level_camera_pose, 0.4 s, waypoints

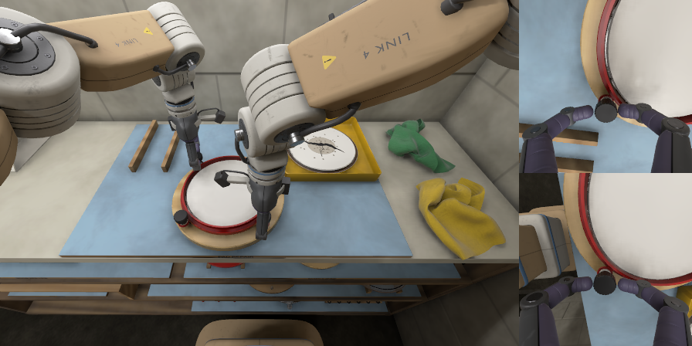R 11 417 235, 0 100 0, 12 0 99, 31, tips 0 -24 130, 0 23 131. L -163 417 412, 0 100 0, 19 0 -98, 30, tips 0 24 130, 0 -23 131. Base. Head 0 49. Camera 484, 0 75 66, 100 0 0
R503604309500600500512500599031t500500500i500500500 L459604353500600500519500402030t500500500i500500500 B500500500 E500500

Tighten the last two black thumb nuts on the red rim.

R503604309500600500513500599031 E501500
